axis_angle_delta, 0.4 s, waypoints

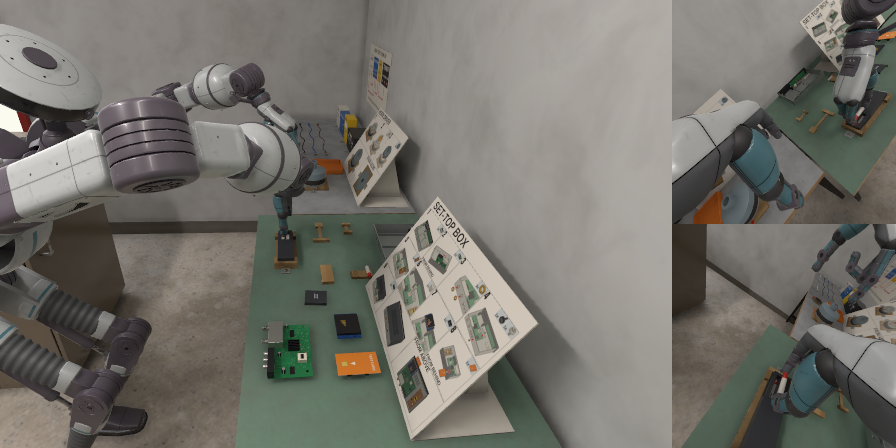R 653 157 67, 0 -4 -100, -12 99 -4, 24, tips 21 27 154, 22 89 155, 8 55 85. L 624 379 203, 0 0 -100, -97 26 0, 68, tips 21 2 153, 21 -118 154, 9 -54 92. Camera 765 -861 655, 4 87 -49, 100 -1 5

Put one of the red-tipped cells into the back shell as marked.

right position: -0.2 0.2 -1.0; rotation: 0.34 0.36 -0.87 1.1; gripper: 0.9; thumb: 0.0 0.3 -0.1; index: 0.0 -0.3 -0.1; middle: 0.0 0.0 0.0
left position: 0.0 0.0 0.0; gripper: 6.8; index: 0.0 0.0 0.0; middle: 0.0 0.0 -0.1
